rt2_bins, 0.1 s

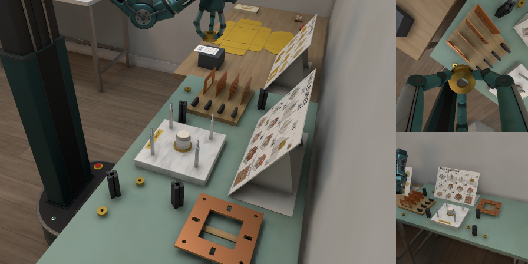R 495 263 272, 0 0 -100, 17 -99 0, 43, tips 0 -30 152, 26 15 152, -25 15 152. Base. Camera 837 -935 768, -23 75 -62, 94 33 5

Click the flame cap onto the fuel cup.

0 128 128 128 128 128 128 207 128 128 128 128 128 128 128 128 128 128 128 128
